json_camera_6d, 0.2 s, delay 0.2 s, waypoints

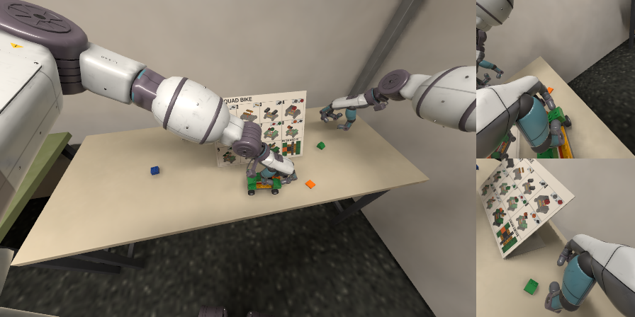R 445 -158 751, 1 63 78, -69 -56 47, 26, tips 24 26 133, 25 90 135, 9 54 92. L 151 97 628, 3 65 76, -100 7 -2, 14, tips 24 -34 133, 27 -80 135, 9 -56 78. Base. Head 6 51. Camera 608, 0 -63 -77
{"right": {"position": [0.445, -0.158, 0.751], "rotation": [-0.728, 0.537, -0.426, -0.685, -0.560, 0.465], "gripper": 0.026, "thumb": [0.024, 0.026, 0.133], "index": [0.025, 0.090, 0.135], "middle": [0.009, 0.054, 0.092]}, "left": {"position": [0.151, 0.097, 0.628], "rotation": [0.067, 0.752, -0.655, -0.997, 0.073, -0.018], "gripper": 0.014, "thumb": [0.024, -0.034, 0.133], "index": [0.027, -0.080, 0.135], "middle": [0.009, -0.056, 0.078]}, "base": [0.000, 0.000, 0.000], "head": [0.109, 0.885]}

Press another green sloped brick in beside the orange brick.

{"right": {"position": [0.446, -0.158, 0.751], "rotation": [-0.734, 0.533, -0.421, -0.679, -0.565, 0.469], "gripper": 0.027, "thumb": [0.025, 0.026, 0.134], "index": [0.025, 0.090, 0.135], "middle": [0.009, 0.054, 0.093]}, "left": {"position": [0.152, 0.095, 0.625], "rotation": [0.066, 0.754, -0.653, -0.997, 0.075, -0.014], "gripper": 0.000, "thumb": [0.025, -0.047, 0.129], "index": [0.029, -0.066, 0.128], "middle": [0.009, -0.055, 0.080]}, "base": [0.000, 0.000, 0.000], "head": [0.102, 0.886]}
